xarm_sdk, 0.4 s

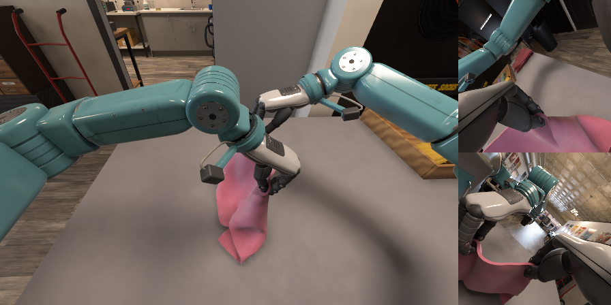R 532 -65 1022, -3 40 -92, -7 92 40, 0, tips 18 39 126, 22 51 126, 7 48 125. L 409 -84 979, 10 0 -99, 1 100 1, 0, tips 15 -37 125, 22 -49 125, 4 -48 125. Base. Head 0 43. Camera 185 0 1285, 73 0 -68, 0 -100 0
right.set_servo_cartesian([531.7, -65.0, 1022.4, 156.7, 0.1, -175.7])
right.set_gripper_position(0)
right.move_thumb(17.5, 39.3, 125.6)
right.move_index(21.9, 51.0, 125.9)
right.move_middle(7.3, 48.0, 125.4)
left.set_servo_cartesian([408.6, -84.4, 978.7, 179.7, 5.8, 179.2])
left.set_gripper_position(0)
left.move_thumb(15.1, -37.2, 125.5)
left.move_index(22.3, -49.2, 125.4)
left.move_middle(3.6, -48.1, 124.7)
base.move(0.0, 0.0, 0.0)
head.move(0.0, 42.9)

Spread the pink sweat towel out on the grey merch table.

right.set_servo_cartesian([530.1, -88.9, 1010.9, 155.5, 0.2, -175.7])
right.set_gripper_position(1)
right.move_thumb(18.9, 75.8, 106.7)
right.move_index(18.7, 26.7, 113.3)
right.move_middle(4.8, 37.3, 118.3)
left.set_servo_cartesian([416.8, -114.4, 950.6, 180.0, 11.8, 179.3])
left.move_thumb(18.9, -73.6, 107.6)
left.move_index(17.5, -26.1, 112.9)
left.move_middle(5.2, -37.7, 118.9)
base.move(-0.2, 0.2, 0.0)
